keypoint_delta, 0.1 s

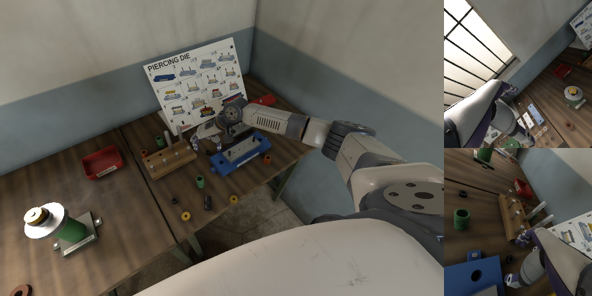R -58 622 466, 0 100 0, -100 0 9, 70, tips 15 4 124, 24 89 126, 6 90 126, -10 40 66, -21 39 60. L -595 132 -3, 0 100 0, 41 0 -91, 96, tips 15 12 123, 21 -106 124, 4 -106 125, -13 -107 122, -28 -104 102. Base. Head -24 53. Camera 1512, 0 80 60, 100 0 0

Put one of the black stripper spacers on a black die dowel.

R500513500480500502520500498t500512500i500489500m500488500r500500500l501501500 L500500500
